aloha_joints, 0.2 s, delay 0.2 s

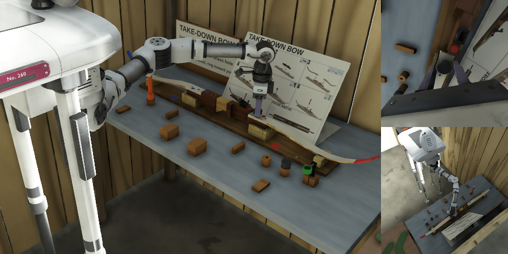R joints -18 98 95 66 -99 -89 -169, 860 -162 909, 0 0 -100, 85 53 0, 42. Torso joints 612. Base. Camera -316 -922 1682, 62 58 -53, 69 -73 1
[-0.318, 1.702, 1.659, 1.153, -1.723, -1.545, -2.953, 0.39, 0.612, 0.000, 0.000, 0.000]

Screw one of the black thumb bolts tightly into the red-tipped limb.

[-0.315, 1.690, 1.638, 1.145, -1.708, -1.566, -2.335, 0.00, 0.611, 0.000, 0.000, 0.000]
